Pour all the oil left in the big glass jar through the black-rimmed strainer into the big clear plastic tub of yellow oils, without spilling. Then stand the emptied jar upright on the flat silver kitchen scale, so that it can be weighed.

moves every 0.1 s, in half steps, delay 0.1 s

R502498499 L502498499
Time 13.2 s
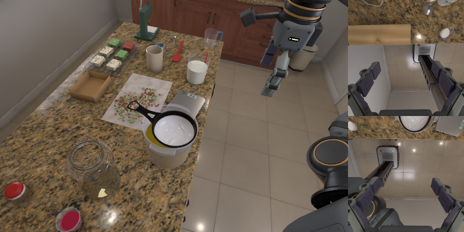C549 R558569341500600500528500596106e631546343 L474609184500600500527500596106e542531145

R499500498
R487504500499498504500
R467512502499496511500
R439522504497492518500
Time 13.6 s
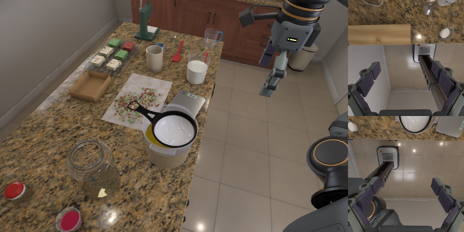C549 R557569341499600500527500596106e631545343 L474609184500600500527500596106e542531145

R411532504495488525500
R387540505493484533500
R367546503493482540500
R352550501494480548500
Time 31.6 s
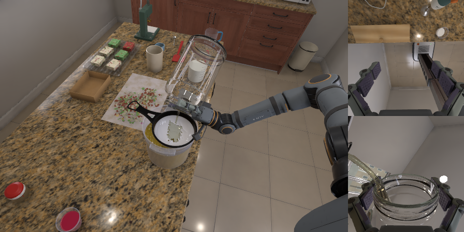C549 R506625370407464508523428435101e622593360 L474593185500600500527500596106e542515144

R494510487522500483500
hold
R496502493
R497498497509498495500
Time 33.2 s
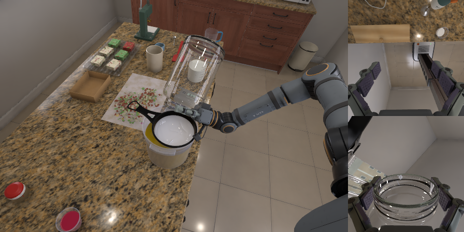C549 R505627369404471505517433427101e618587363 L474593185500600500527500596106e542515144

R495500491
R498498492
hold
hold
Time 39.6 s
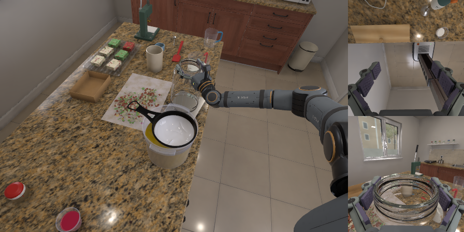C549 R524632444452487587588500548101e615603358 L474593185500600500527500596106e542516144

hold
R505490494
R506486494498500501500
hold
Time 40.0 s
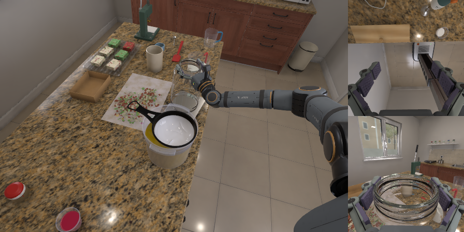C549 R524632444452487587588500548101e615603358 L474593185500600500527500596106e542516144

hold
hold
hold
R503504495
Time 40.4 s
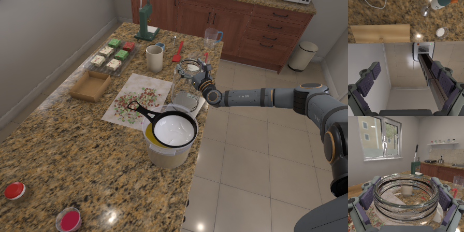C549 R524632443452487587588500548101e615601359 L474593185500600500527500596106e542516144

R502514493
R502522493
R502520491
R502516493
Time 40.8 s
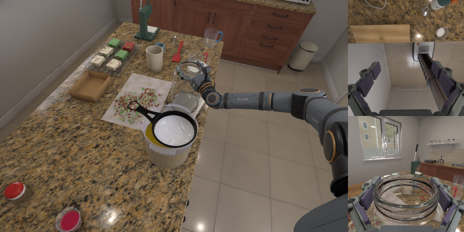C549 R524635443452487587588500548101e615606356 L474593185500600500527500596106e542516144

R502512493
R500508494
R502506493
R503502495
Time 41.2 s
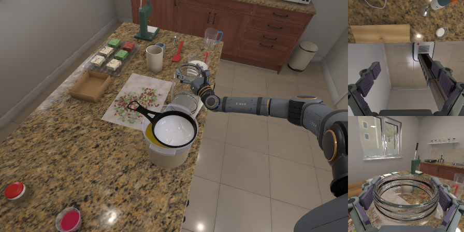C549 R524639443452487587588500548101e614611354 L474593185500600500527500596106e542516144

hold
hold
hold
hold
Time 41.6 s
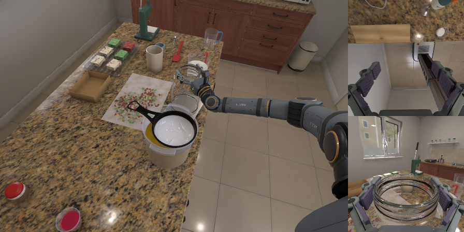C549 R524639443452487587587499548101e613611354 L474593184500600500527500596106e542515144

R503504497501500502510
hold
hold
hold
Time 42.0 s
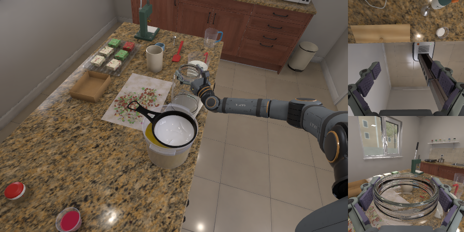C549 R524640443452487587587499549105e613612353 L474593184500600500527500596106e542515145

R505496496
R509494489
R513492479501502502500
R516488470501504502500
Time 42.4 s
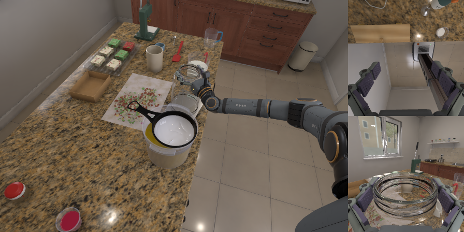C549 R524640442452487587587500548106e614611354 L474593184500600500527500596106e542515145

R522486462501506502500
R526482455502508499500
R526482448502510499500
R526480442502512499500
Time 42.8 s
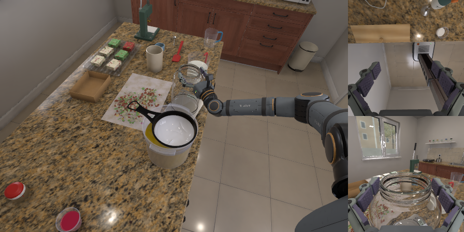C549 R528638436455487588589500546106e618606355 L474593184500600500527500596106e542515145

R524482442500512500500
R521482446500512500500
R517482453500510500500
R513484461501508502500
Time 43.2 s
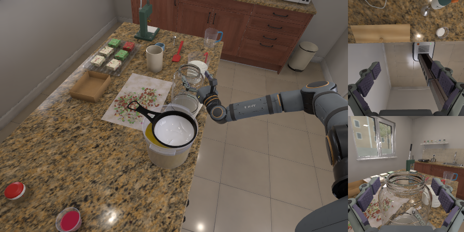C549 R531636427460487591591500541106e620598358 L474593184500600500527500596106e542515145

R510488472501506502500
hold
R505494494
hold
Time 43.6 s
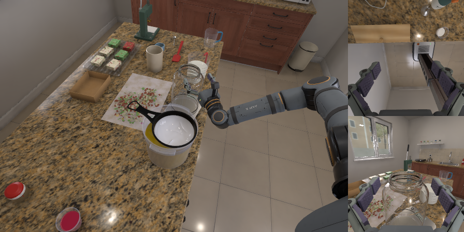C549 R533634421464487592593500536106e620595360 L474593184500600500527500596106e542515145

hold
hold
hold
hold
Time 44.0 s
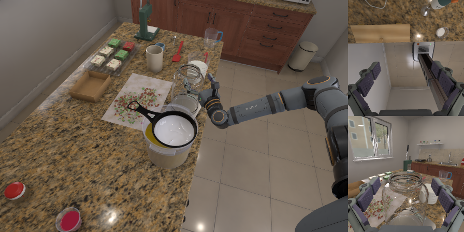C549 R533634421464487593593500536106e620595360 L474593184500600500527500596106e542515145

R502498499
hold
hold
R502498499
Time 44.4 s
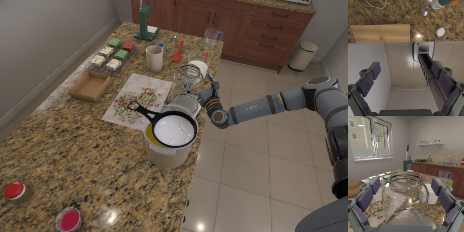C549 R533634421464487593593500536106e620596359 L474593184500600500527500596106e542515145

hold
hold
hold
hold
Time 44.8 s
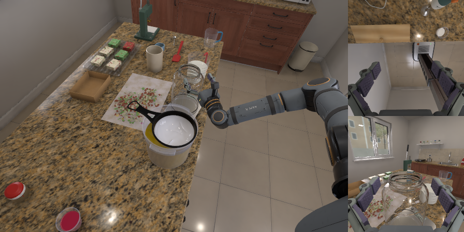C549 R533634421464487593593500536106e620596359 L474593184500600500527500596106e542515145

hold
hold
hold
hold
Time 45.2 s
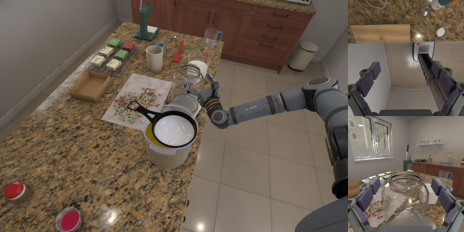C549 R533634421464487593593500536106e620596359 L474593184500600500527500596106e542515145

hold
hold
hold
hold
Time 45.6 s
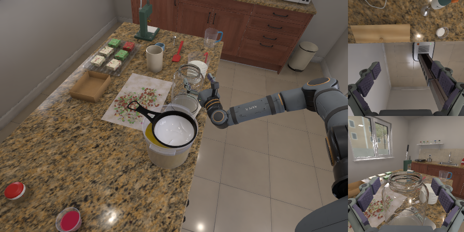C549 R533634421464487593593500536106e620596359 L474593184500600500527500596106e542515145

hold
hold
hold
